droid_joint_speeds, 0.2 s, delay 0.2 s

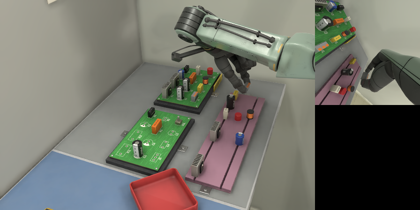R joints 9 12 84 -46 -113 56, 432 -196 97, -54 1 -84, 1 -100 -2, 14, tips 21 32 149, 21 77 150, 8 54 77, -14 51 68. Torso joints 759. Base. Camera 217 639 603, 43 -71 -56, -87 -48 -7

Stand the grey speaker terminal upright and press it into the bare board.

[0.08, 0.11, -0.41, -0.05, 0.13, 0.01, 1.00, 0.000, 0.000, 0.000, 0.000, 0.000, 0.000, 0.000, 0.000, 0.000, 0.000, 0.000, 0.000, 0.000, 0.000, 0.000, 0.00]
